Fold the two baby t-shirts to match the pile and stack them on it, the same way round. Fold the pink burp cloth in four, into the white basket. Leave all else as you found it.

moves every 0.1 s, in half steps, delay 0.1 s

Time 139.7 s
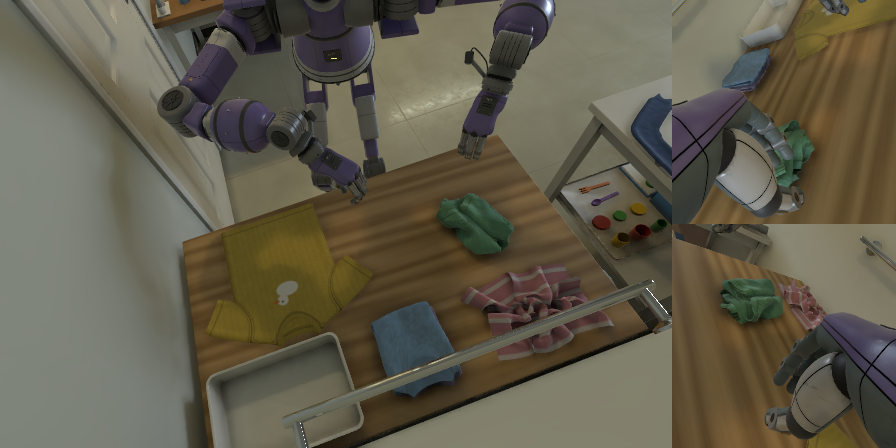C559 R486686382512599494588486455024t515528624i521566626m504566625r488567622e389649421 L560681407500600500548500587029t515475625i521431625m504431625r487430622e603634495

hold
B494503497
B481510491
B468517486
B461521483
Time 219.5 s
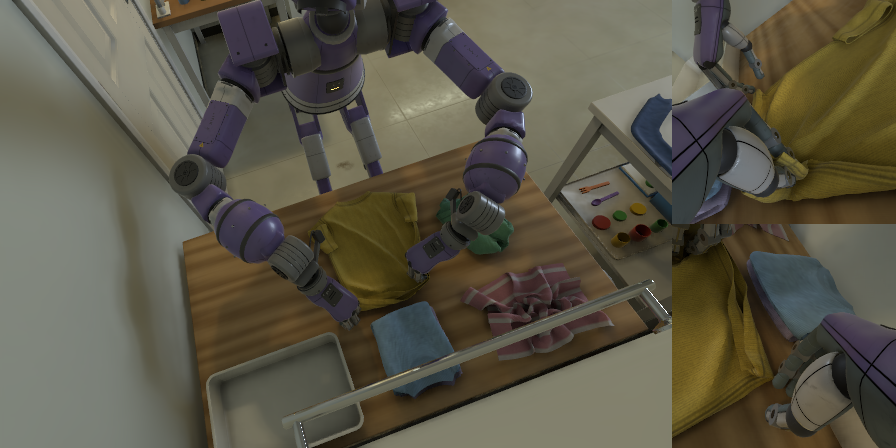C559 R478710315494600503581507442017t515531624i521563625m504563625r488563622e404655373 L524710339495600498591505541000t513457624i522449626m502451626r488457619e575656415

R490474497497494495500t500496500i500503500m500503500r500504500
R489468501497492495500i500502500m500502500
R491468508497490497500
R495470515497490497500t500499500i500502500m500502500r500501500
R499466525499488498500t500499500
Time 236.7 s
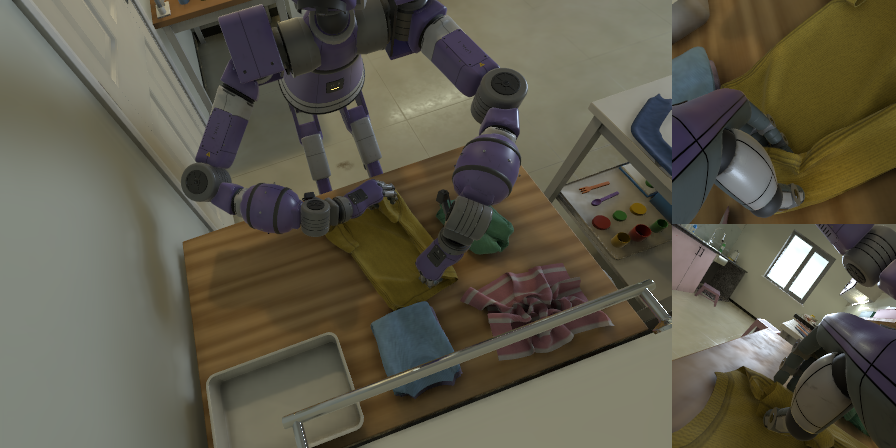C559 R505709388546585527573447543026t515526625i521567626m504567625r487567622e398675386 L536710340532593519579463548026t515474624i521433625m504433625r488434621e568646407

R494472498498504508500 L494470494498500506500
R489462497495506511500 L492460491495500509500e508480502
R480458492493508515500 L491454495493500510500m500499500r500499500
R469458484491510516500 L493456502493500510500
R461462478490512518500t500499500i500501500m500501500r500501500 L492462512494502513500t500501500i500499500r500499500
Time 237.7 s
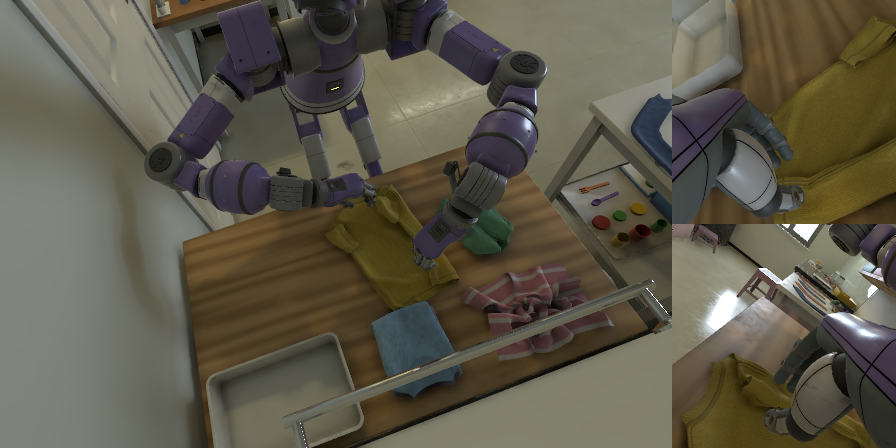C559 R488693378526596510590472535027t515526624i521568626m504568625r487569622e385655385 L531693344516598509585482550028t515474624i521432625m504431625r487431621e578641414

R452490452496512513500e481472509 L483492535496500505500t500502500i500498500m500498500r500498500e525496522
R454494446497514511500e485476508 L482494538498500506500t500502500e523494522
R454494438497514510500e490482505 L479494542498500506500t500503500i500498500m500498500r500498500
R458496431498514508500 L476494545498500506500
R465496431498514508500 L475498547499500504500t500502500i500498500m500498500r500498500
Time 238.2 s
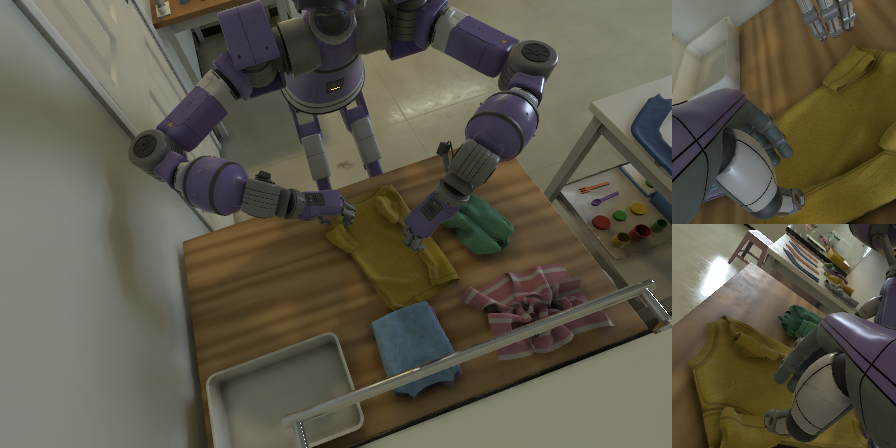C559 R475690364516599504596484524028t515526624i521568626m504568625r487569622e380648388 L526690353510599505586489550033t515477624i521429625m504429625r487429621e585641421

R472496427500512508500 L473498548499500504500
R485498431498508508500 L472498544499500504500t500501500
R499500435498506508500 L472500537499500504500t500501500i500499500
R513502435 L465502533499500504500
R528504435498498506500 L454504528499498504500
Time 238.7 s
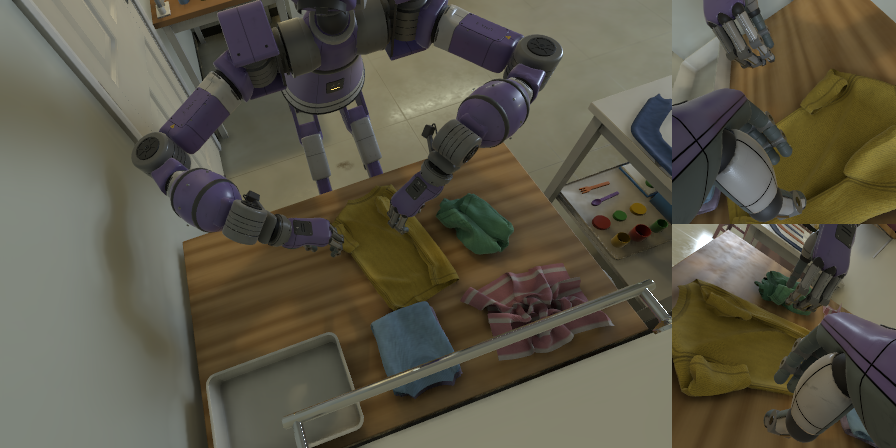C559 R469689345509600502598490515028t515526624i521568626m504568625r487569622e385648384 L519689365507600504586492551037t515479624i521427625m504427625r487427622e589642426

R538508436498494506500e566500453 L442508520499496504500e485500481
R548510437498494506500 L431512515499496504500
R553514441498492506500 L424514510499494502500
R554516452499492504500 L421516505499494502500
R552518466497492503500 L427516499499494502500
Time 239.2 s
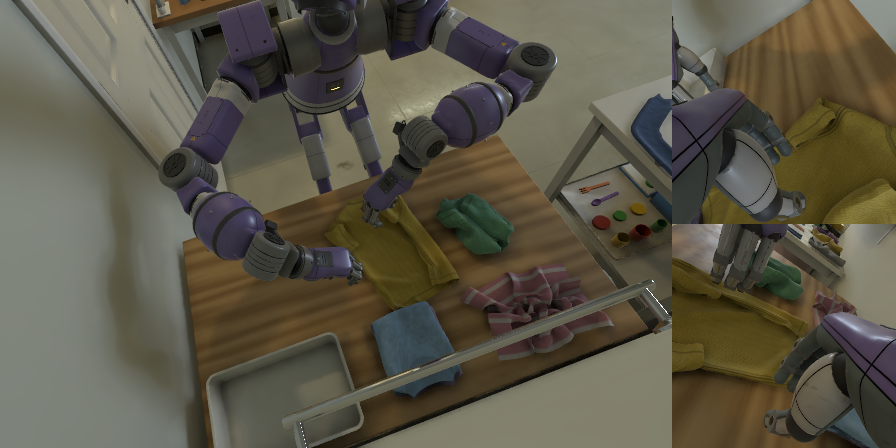C559 R480692328505600502598495520028t515526624i521568626m504568625r487569622e404650372 L502692370504600503584495554038t515479624i521427625m504427625r487427622e584643420

R551520478498494501500 L431518494499494502500
R548522485498496499500 L434522490499494502500
R550524492498496499500 L435526489498494499500e448512463
R551526499498496499500 L439526488498494499500
R548526502498496499500 L445524488500494500500
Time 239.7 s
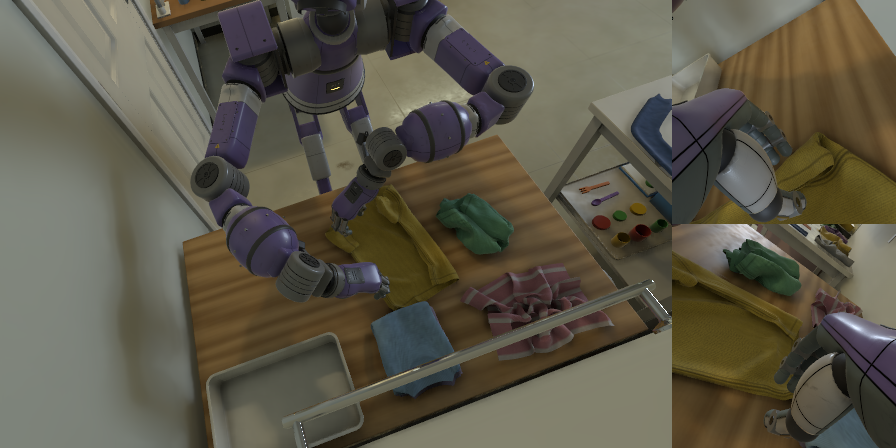C559 R495698323504600502597496526028t515526624i521568626m504568625r487569622e423652367 L482698367504600503581495559038t515479624i521427625m504427625r487427622e568648407

R541522504500496500500 L455522489499494502500
R529516507 L467518490
R519510506 L479512494
R508504502
hold
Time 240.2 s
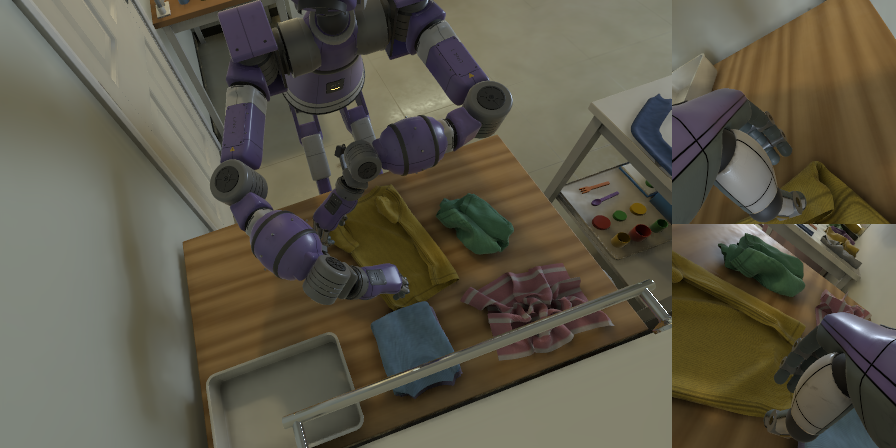C559 R502702324504600502596496528028t515526624i521568626m504568625r487569622e429654367 L473702365503600503579496562038t515479624i521427625m504427625r487427622e561651404

L500500500
hold
R500502500
R500504500500498500500 L500504500500498500500
R502508499500496500500 L502508501
R504512499500494500500 L502512501500496500500
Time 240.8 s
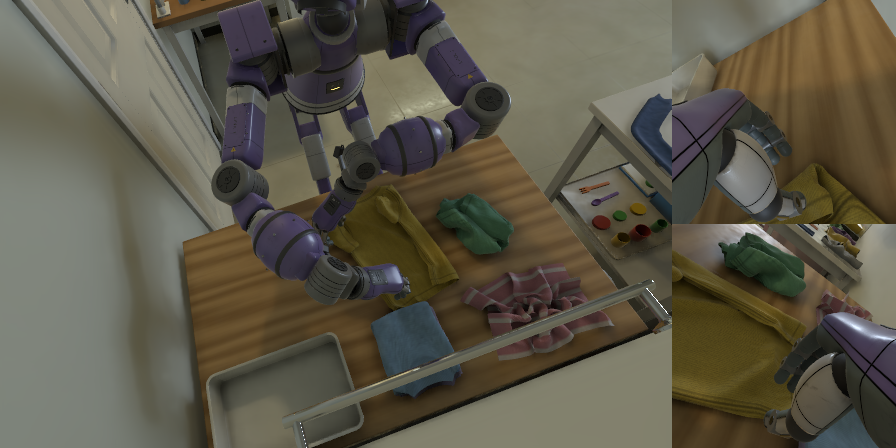C559 R503703324504600502596496529028t515526624i521568626m504568625r487569622e430654367 L473703365503600503578496562038t515479624i521427625m504427625r487427622e561652404

R502516501500492500500 L502514501
R504518501500490500500 L502516501500496500500
R504518499498490499500 L502518501498496499500
R504518499498490501500 L502520501498494499500
R504520499499490502500 L502518501
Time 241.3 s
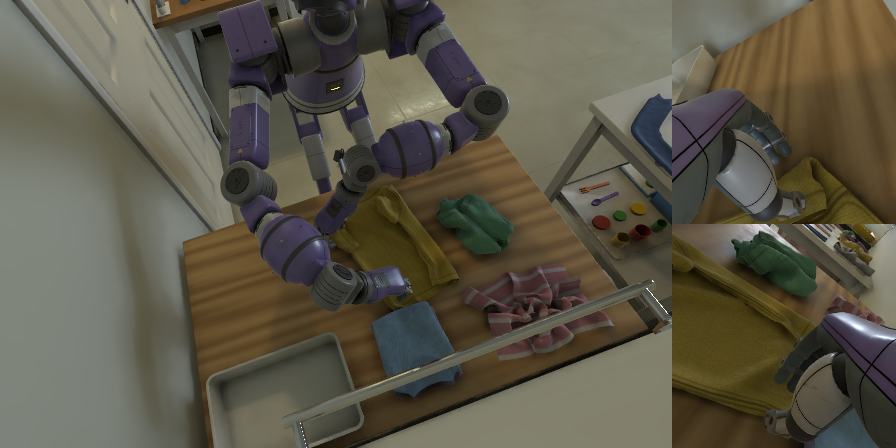C559 R504708324504600501593496536028t515526624i521568626m504568625r487569622e434656367 L473707365503600502576497565038t515479624i521427625m504427625r487427622e561654405

R502518499500490500500 L502516501500496500500
R502514499500492500500 L502514501500496500500
R502510499 L502510501
R502506499500496500500 L502506501
hold
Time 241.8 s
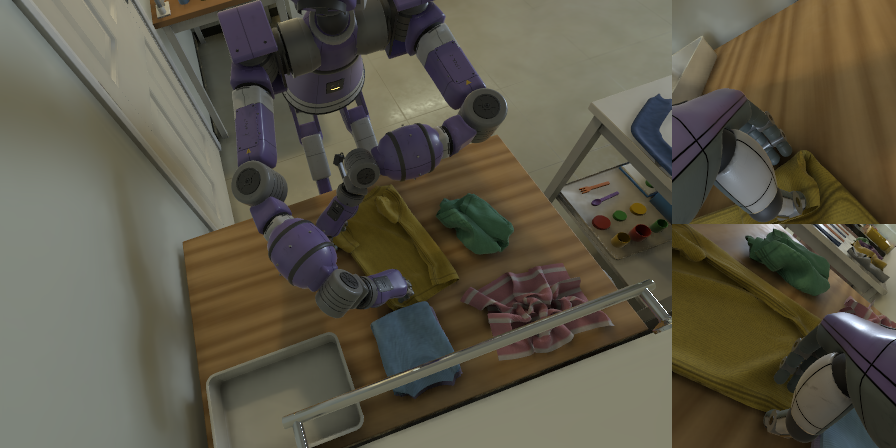C559 R505712324503600502590496543028t515526624i521568626m504568625r487569622e440656367 L474711365503600502574497567038t515479624i521427625m504427625r487427622e561657406

hold
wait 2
R500504500 L500504500
R500506500 L500506500
R502508501 L500508500
R502508501 L500508500
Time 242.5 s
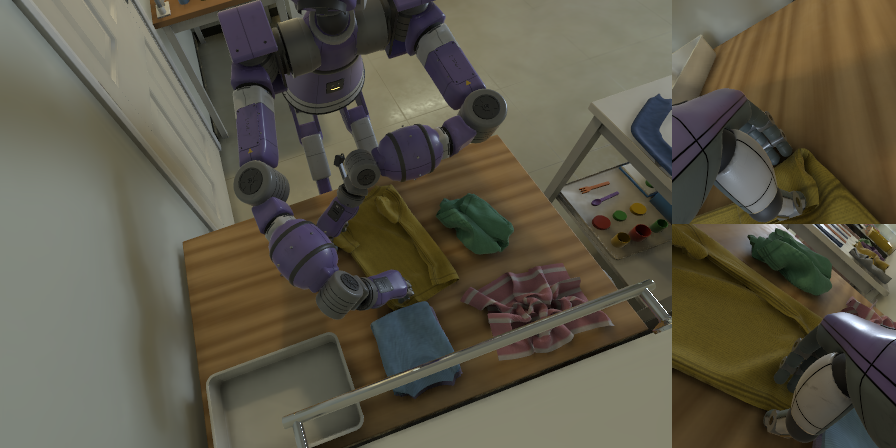C559 R505712324503600502590496543028t515526624i521568626m504568625r487569622e440657367 L474712365503600502574497567038t515479624i521427625m504427625r487427622e561657406

R500508500 L500508500
R500508500t500501500i500498500m500499500r500496500 L500508500t500498500r500503500
Rt500506499i500495499m500498499r500494500 L501508502t501490499i500504500m500502500r500505500
Rt501510498i500493498m500497499 Lt502483497i500509499m500505499
R500510500t500501500i500501500m500500501r500502500 L502508501t502480495i500511498m500506499r500503500
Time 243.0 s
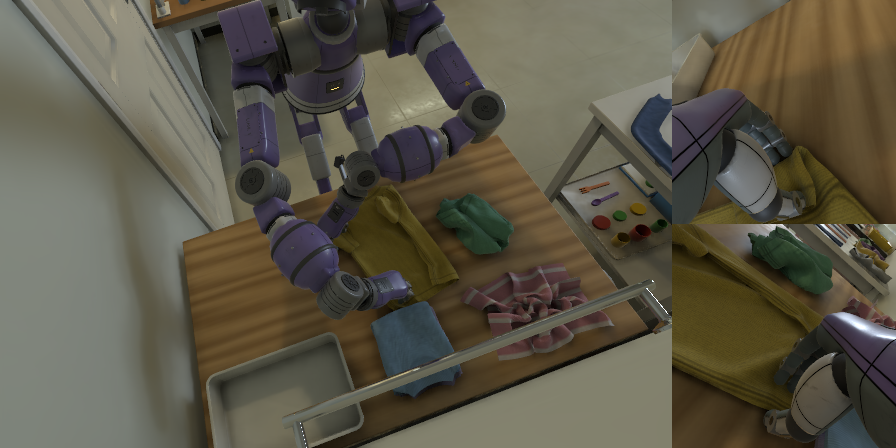C559 R505713324503600501590496543026t515526624i521567625m504567625r487565622e441657368 L474713365503600502574497567036t514478624i521427625m504427625r487429622e561658406

R502508501i500501501m500501501r500501500 L501508498500498500500t502480494i500511497m500507498r500503500
Rt500502500i500498500m500500501r500498500 L500506500t501492498i500505499m500505499r500504500
Rt501509498i500494499m500498500r500495500 Lt500502501i500500501m500502500r500504500
Rt501511497i500493498m500497499 L502504501t500506503i500498501r500504500
Rt500506498i500496499r500497500 L502506501t499508503i500497501m500500501r500503500
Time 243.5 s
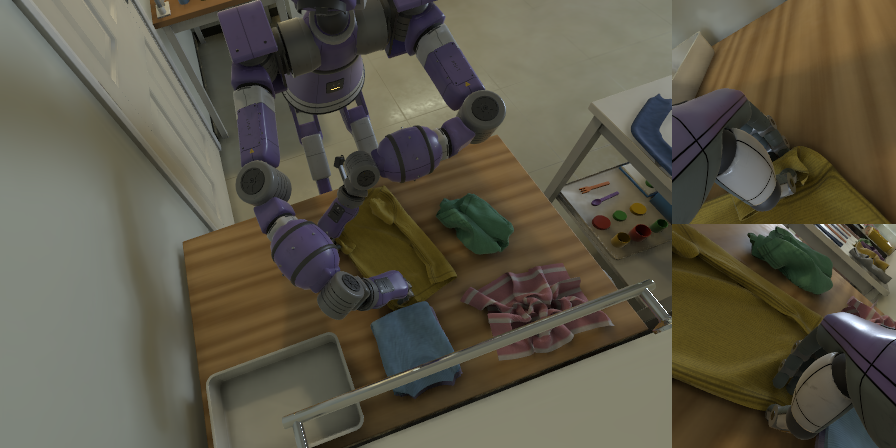C559 R505713324504600502590496543012t516535622i521561624m504564624r487562622e441657368 L474714366503600502573497568007t516459620i521439623m504435624r487435622e561659406

R498508501t499499501i500499500m500499500r500498500 Lt499507503r500503500
Rt499495502i500502501m500501501 Lt499508503i500497501
R498508499t500495502r500499500 L502508501m500500501
R498510499t500496501r500499500 Lt500508503i500498501r500501500
Rt500496501i500502501
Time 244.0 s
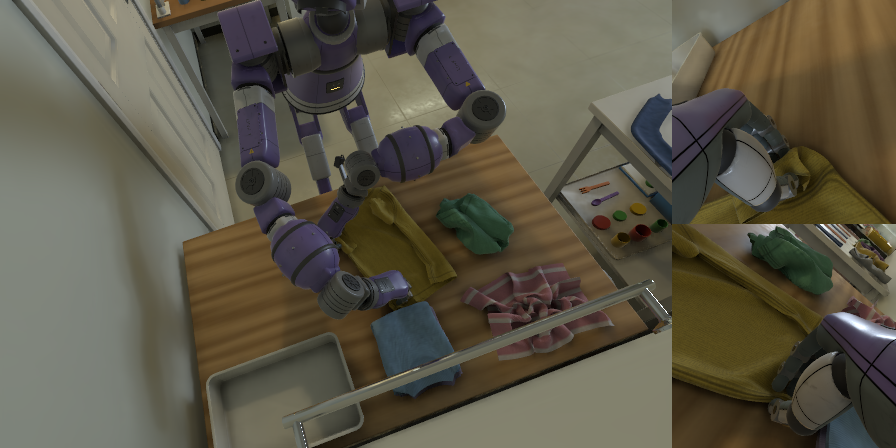C559 R505713324504600502590496543010t515536623i521559624m504563624r487559622e441657368 L474713366503600502573497568011t516462622i521437624m504435625r487439622e561659406

Rm500501501 Lt500507502i500498501
R498508499t500495501i500504501r500502500 L504508501t500509502i500498501m500498500r500497500
Rt500494501i500505501m500502501r500505500 Lt500511502i500496501m500497500r500494500
Ri500506501r500506500 Lm500497500r500493500
R498510499t499494501 Lt500510502i500496500m500498500
Rt499494502i500505501m500503501 L502508501t500510502i500496500
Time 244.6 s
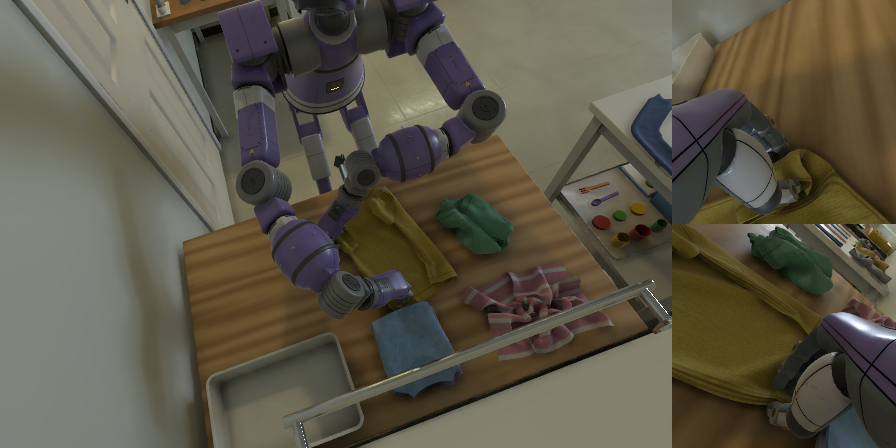C559 R505713324504600502590496543015t516533623i521562624m504563624r487564622e441657368 L474713366503600502573497568020t515468623i521435625m504433625r487433622e561659406

Rt500498501i500502501m500502501r500497500 Lt500508502i500498500m500501500r500501500
R500508500t500506499i500498500m500499500r500495500 L504508501t500508502
Rt501513496i500493498m500496499 Li500502500
Rt501516495i500491497m500496499 Lt501507502
Rt501515495i500491497m500495499r500498500 L504508501t501501501i500503500m500502500r500502500
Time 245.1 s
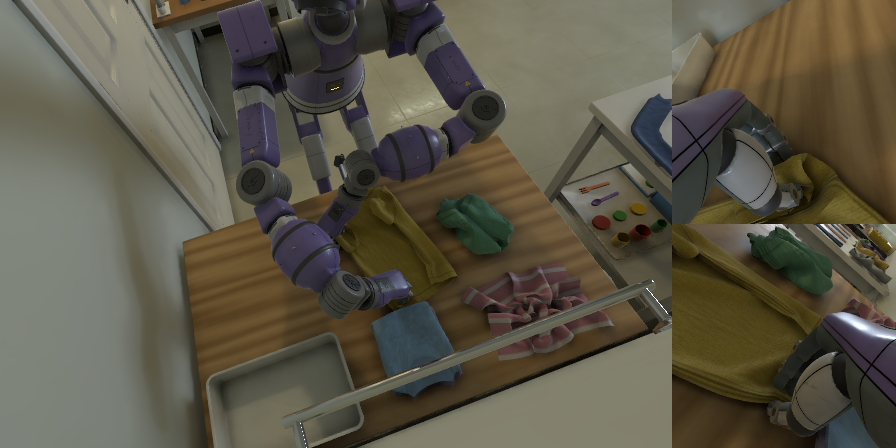C559 R506713324504600502590496543009t516537622i521561624m504562624r487560622e442657368 L474713366503600502573497568024t514472624i521432625m504433625r487433622e561658406

R498508499t501509497 Lt501495499r500505500
Rt501506498i500494499r500498500 L506508502t501500500i500501500m500501500r500501500
R498510501t500504499i499495499m500499500r500498500 Lt501497500i500502500m500501500r500503500
Rt500501500i500497500 Lt501494498i500504499m500502499r500503500
Rt500498501i500499500m500500501r500498500 L500506500t501491498i500505499m500503499
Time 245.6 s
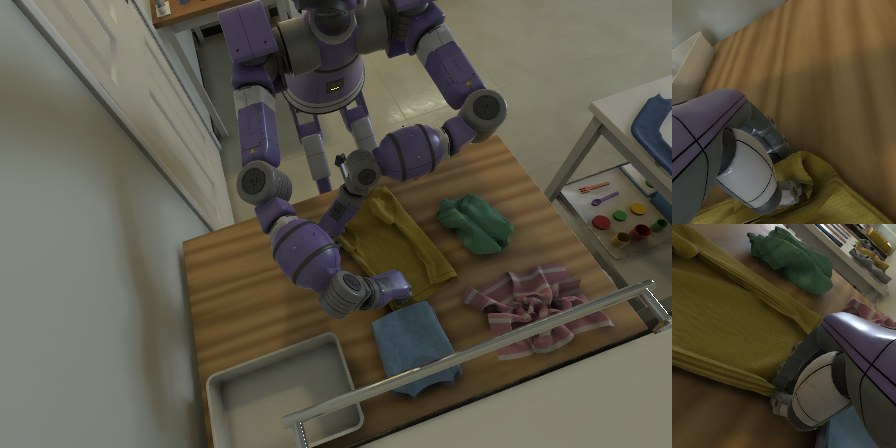C559 R506714324504600501590496543001t516543621i521558624m504559624r487558622e442657368 L475713366503600502573496568019t515469624i521435625m504435625r487436622e562658407

R498510499 Lt501486496i500507498m500504499r500503500
R498510499499500502500t500498501 L500506500t502485495i500508498m500504499
Rt500498501i500501501m500501501 L502506501t501490496
Rt500497501 Lt500496499i500503499r500502500
Rt500497501i500502501r500499500 L500506500t500500501i500501500m500501500
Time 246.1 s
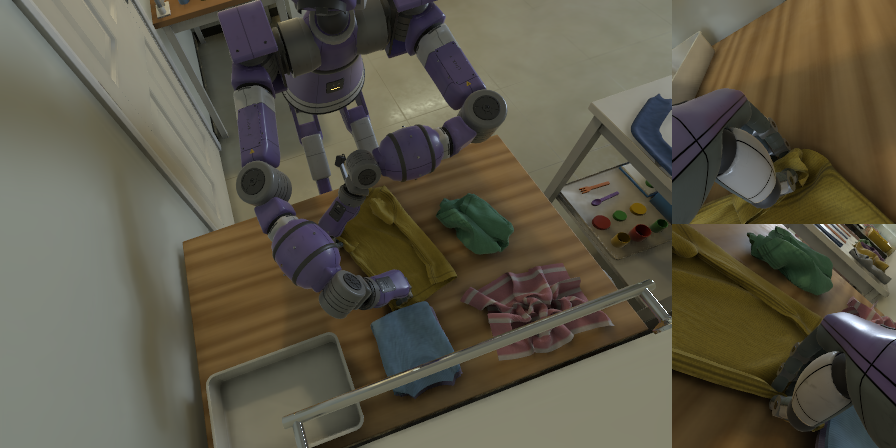C559 R506713324504600501590496543003t516540623i521557624m504558624r487556622e441657368 L475713366503600502573497568002t516457621i521442624m504439624r487440622e562659407

Lt500503502i500500501m500500501
Rt500497501 L502508501t500504502i500499501r500501500
R498508499 Lt500505502r500502500
Rt500501500i500500501
R498510501t500503499i500499500m500500501 L502508501t499506502r500499500
Rt500507498i500497499m500498500 L504508501r500499500
R498510499t501512496i500494498m500497499r500499500 Lt500501501i500502500m500501500r500501500
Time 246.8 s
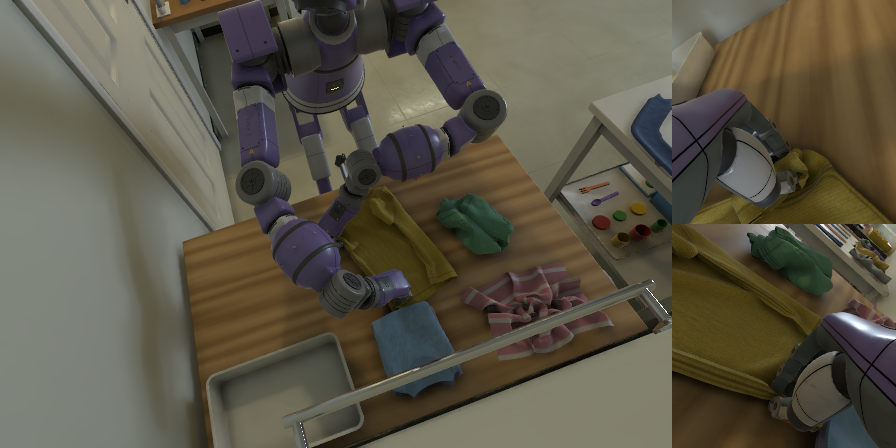C559 R506713324504600501590496543003t515539623i521557624m504558624r487555622e441657368 L474713366503600502573497568004t516459622i521441625m504439625r487442622e562659407

Lt501495499i500505499m500503499
Rt501508497 L504508501t501493498i500506498
R498510501t502513495i499492497m500496499 Lt501487495i499510496m500505498r500502500
R499510502t502514494 L504506501t502486494i499511496m500505498
Rt502520491i499489496m500495498 L504506501t502482492i499513495m500506498
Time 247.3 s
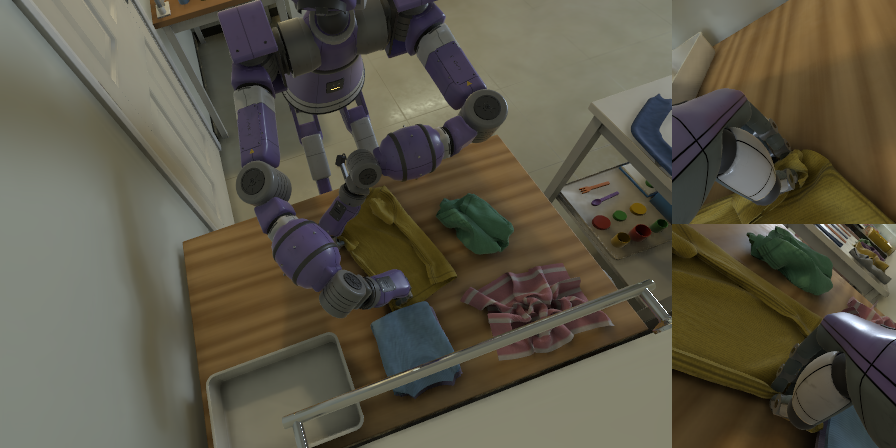C559 R506713324504600501590496543000t515541623i521556624m504556624r487554622e441658368 L475713366503600502573497568001t516457622i521442625m504441624r487444622e562659407

Rt503522490i499488495m500495498r500499500 L504508501t502481492i499514495m501506498
Ri500487495 L503508503t502481491i499515494
R502508501i500487495m501495498 Lt502481491r500501500
Rt503522490i500486495r500499500 L504508501t502481491i500516494m500506498
R499510502m501495498
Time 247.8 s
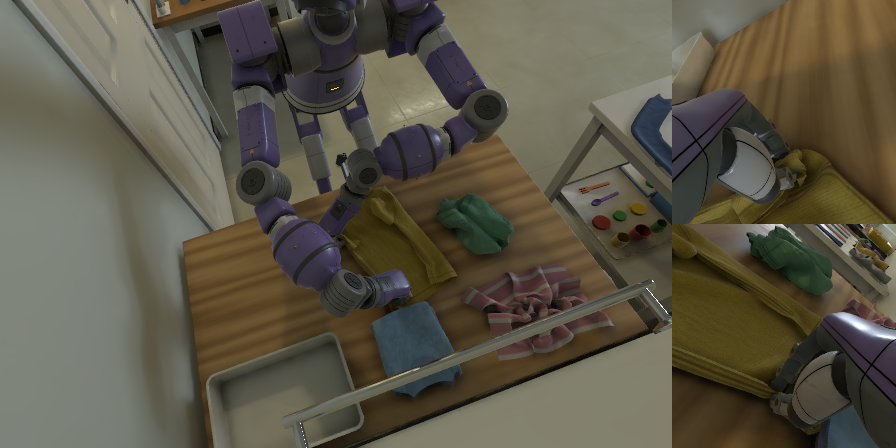C559 R506713324504600501590496543000t516541623i522556624m504555624r487553622e442657368 L475713367502600502573497568000t516456622i520441625m505443624r487446622e563659407

Rm500494498 Lr500501500
Rt502523489r500499500 Lt502480491i499517494m500507497
hold
Ri498486494 Lr500501500
L503508503t502479490
Li498517493r500501500
Rt503524489
L502508501
R496506501 L500504500502502499500
R491502502501502502500 L498500501
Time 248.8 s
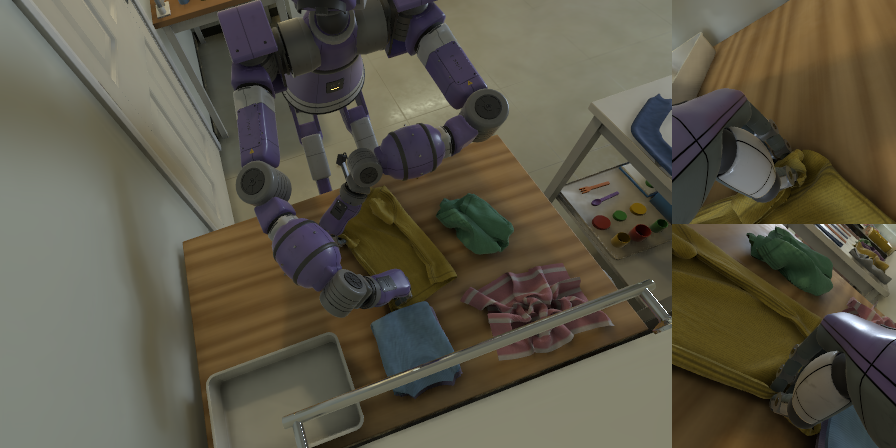C559 R506713324504600501590496543000t516541623i521556625m504554624r487552622e441658368 L475713367502600502573497568000t516456622i521441626m504444624r487447622e563659407

R485496502501504502500i499485494 L491494503502502499500m501507497
R480490504m500494497r500499500 L486490506502504501500
R474490505500504500500 L482490505500506500500r500501500
R472496504500506500500 L477494506500508500500
R468498503499508502500 L475498507500508500500
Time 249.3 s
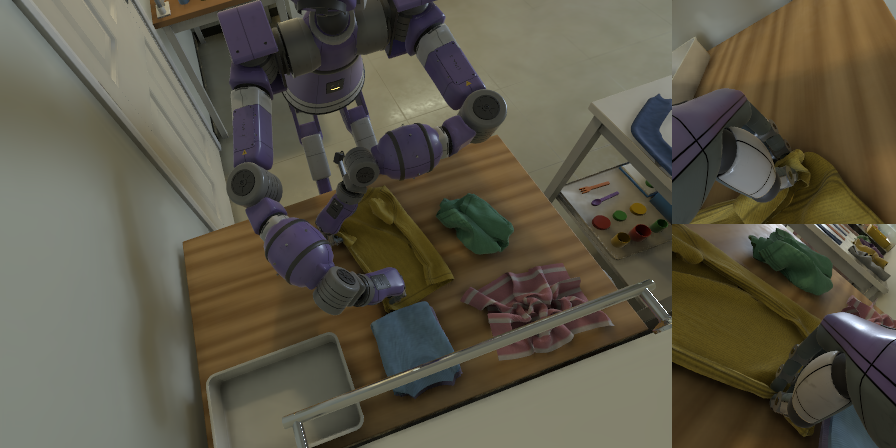C559 R502712325503600501591497541000t516542623i521556625m504554624r487551622e435658368 L473711368503600503576496565000t516456622i521441626m504444624r487448622e561658406

R468498503499508502500 L475498507500508500500
R466498502502506501500 L475498507500508500500
R464500502502506501500 L473498506499508502500
R464500502499508502500 L472500508499508502500
R463500504499508502500 L472500510499508502500
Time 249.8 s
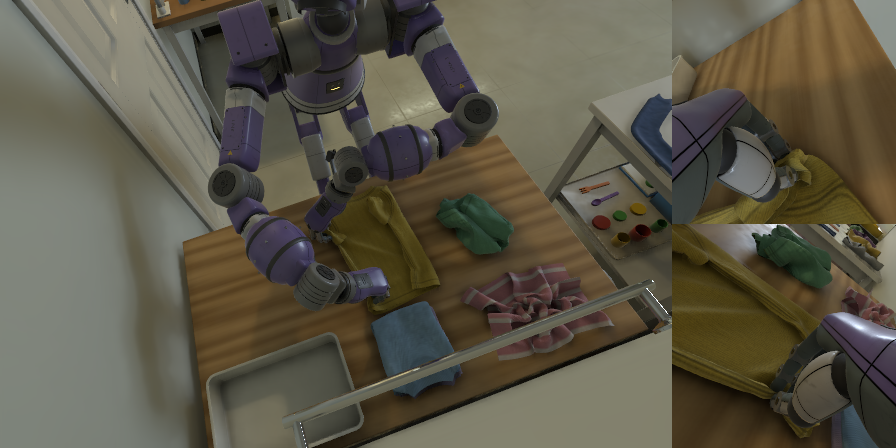C559 R493711326502600501594498535000t515542623i521556625m503554624r487551622e424659369 L466711369503600503580496559000t516456622i521441626m504444624r487448622e556658404

R461498503499508502500 L472500508499508502500
R462500501499508502500 L470500508499508502500
R465500500500508500500e464492508 L472500508498508501500
R466500500502506501500 L474500509498508501500
R473500500499506502500 L481500507499506502500
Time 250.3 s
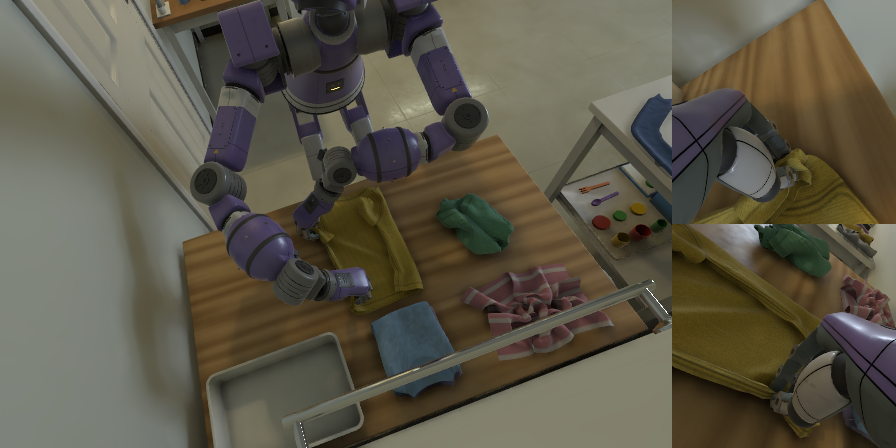C559 R482711326500600500596500527000t515542623i521556625m503554624r487551622e412658371 L457711372502600501585498553000t516456622i521441626m504444624r487448622e550659402

R481500501 L488500505499504502500
R490500499 L493500502499502502500
hold
hold
hold
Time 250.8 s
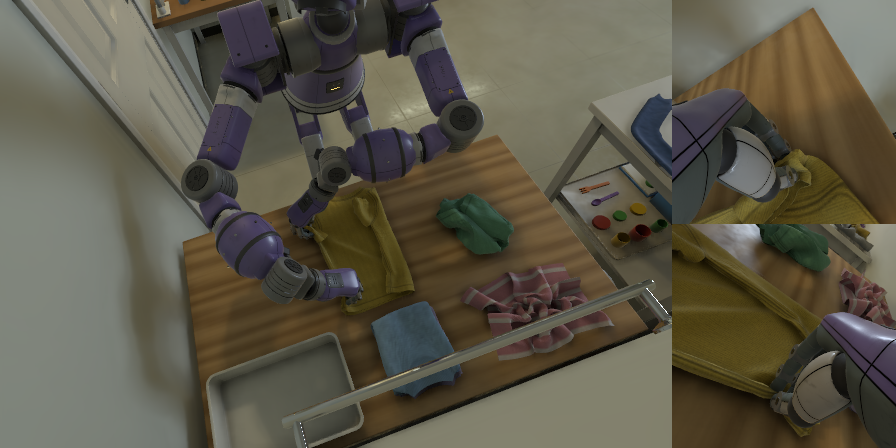C559 R479711326500600500597500525000t515542623i521556625m503554624r487551622e410658372 L455711373500600501586499550000t516456622i521441626m504444624r487448622e549659402

hold
R500496500501500498500 L502494501501502498500
R502492501501500496500 L502486501504502495500
R502488501502500492500 L504478501505502491500e493470488
R504486501503500490500 L510474501505502489500
R504484499502502488500 L514472502506504487500
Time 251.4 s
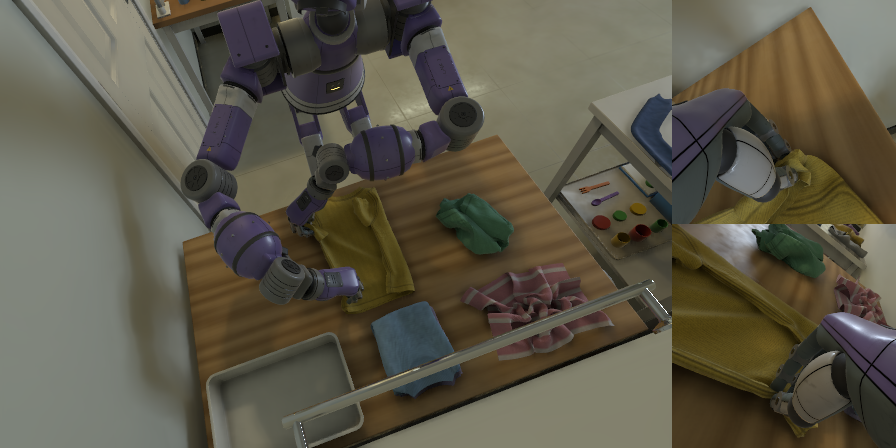C559 R480709326503600501597496525000t515542623i521556625m503554624r487551622e409658372 L456708373505600503587494549000t516456622i521441626m504444624r487448622e548656400

R508484500502500486500 L518472503507504485500
R510488503504500487500 L521476506508504486500
R513488506504500487500 L525480508508506486500
R517490505504500487500 L531482507506506487500
R517492505504500487500 L534484510506506487500
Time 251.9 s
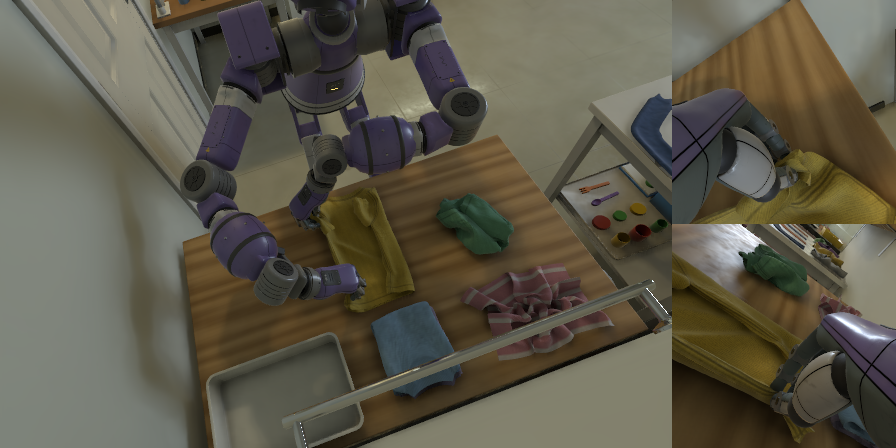C559 R483705327517599505595483524000t515542623i521556625m503554624r487551622e408660373 L463701375518598509587479544000t516456622i521441626m504445624r487448622e548647398

R517496505502500486500 L534490510506506487500
R517500505502500486500 L534496510507504485500
R517502505504500487500 L535504509507504485500
R517506505504500487500 L535508509508506486500
R515508505504500487500t503523489 L534514510507506485500e506490502
